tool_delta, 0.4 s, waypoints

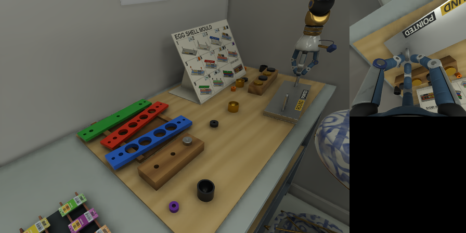R 516 325 798, 0 100 0, -99 0 12, 14, tips 0 -16 148, 13 8 147, -12 7 148. Base. Camera 425, -3 55 83, 100 5 0

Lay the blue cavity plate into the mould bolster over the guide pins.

R533550479499500508584t500458499i537521499m463521500 B500500500
